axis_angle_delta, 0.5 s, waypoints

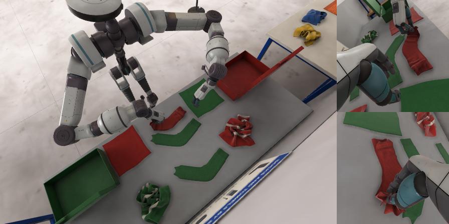R 486 -67 899, -17 -21 -96, 60 75 -27, 0, tips 22 45 154, 30 64 155, 6 63 154. L 591 251 991, 1 1 -100, -20 98 1, 45, tips 21 -25 153, 30 -90 154, 6 -91 154. Base. Camera 948 -192 1988, -38 20 -90, 59 80 -7

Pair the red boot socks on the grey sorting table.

right position: 2.5 3.1 -0.2; rotation: -0.78 0.62 0.11 7.7; thumb: 0.4 3.6 -1.6; index: -0.2 -2.4 -1.1; middle: 0.1 -1.0 -0.5
left position: 0.0 0.0 -0.1; rotation: -0.90 0.42 0.14 0.1; gripper: 4.5; thumb: 0.0 0.0 0.0; index: 0.0 0.1 0.0; middle: 0.0 0.0 0.0
base: 0.0 0.0 0.0
